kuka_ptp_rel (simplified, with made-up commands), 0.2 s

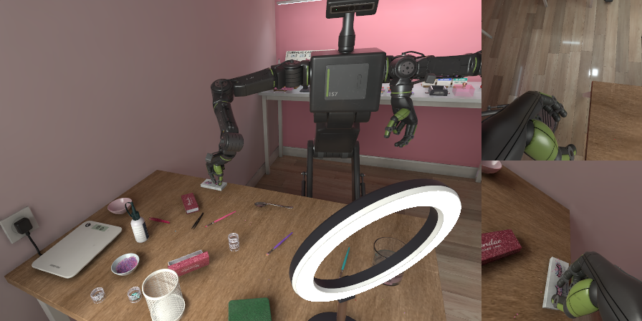R joints 78 66 -103 89 66 -98 149, 391 -505 31, -1 0 -100, -53 -85 0, 5, tips 15 33 125, 15 62 126, 6 44 72, -10 41 65, -21 39 58. L joints 101 44 -90 127 -89 93 22, 402 125 226, 43 -48 -77, 29 -73 62, 47, tips 15 -16 124, 24 -77 125, 6 -78 125, -10 -40 66, -21 -39 59. Torso joints 374. Base. Camera 1346 -155 621, -87 -22 -45, -21 98 -8

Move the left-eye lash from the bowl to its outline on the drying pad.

R: PTP_REL {A1 -0.16, A2 -0.11, A3 -0.01, A4 -0.13, A5 -0.03, A6 0.15, A7 0.05}
R: GRIP(0.0)
L: GRIP(46.6)
